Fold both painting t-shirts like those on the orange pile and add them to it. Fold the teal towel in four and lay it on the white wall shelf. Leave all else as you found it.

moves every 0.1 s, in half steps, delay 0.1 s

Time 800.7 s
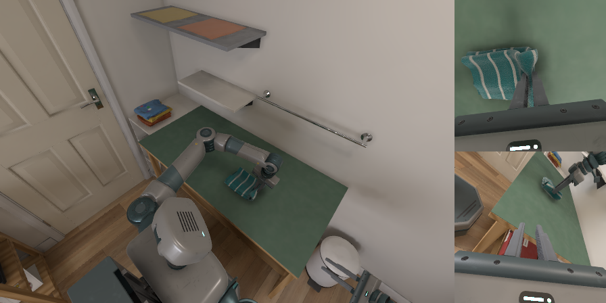C547 R608728307446544572548446569026e601682187 L549736402489599510574515435010e477670431

R512468484511502498500 L482450513487500485500
R514464482513502499500 L482450513487500485500
R515460481514504498500 L482450513487500485500
R517458480514504498500 L481450515487500485500
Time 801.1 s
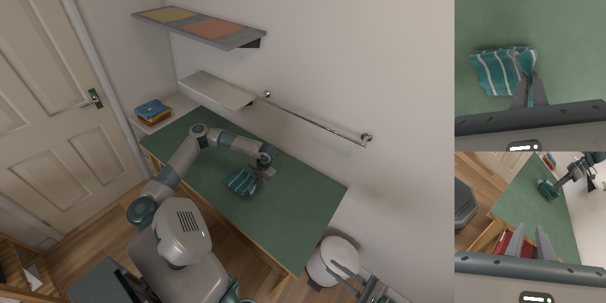C547 R611722304447540575548441565026e598682184 L546728405497600503575504434010e468668435

R518456475516504497500 L478450517484500482500
R520454474519504497500e481508482 L473448521483500481500
R520452474519504497500e481514485 L472446523481500479500
R520450474519504497500e482514484 L469446523481500479500
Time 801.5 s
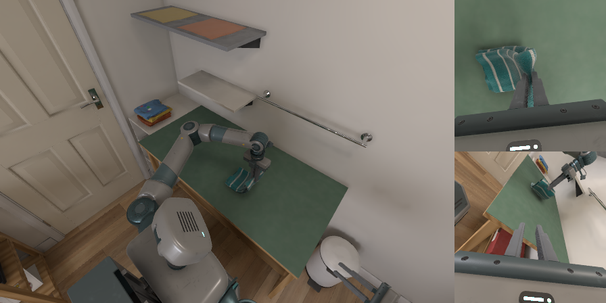C547 R615715300450533580549434558026e594683180 L543719408507600494575490434010e456668438

R521448473519504497500e484508485 L469446523481500479500
R523450471519504497500 L469446523481500479500
R523450471519504497500 L470446524481500479500
R523448471520504498500 L472446523481500479500
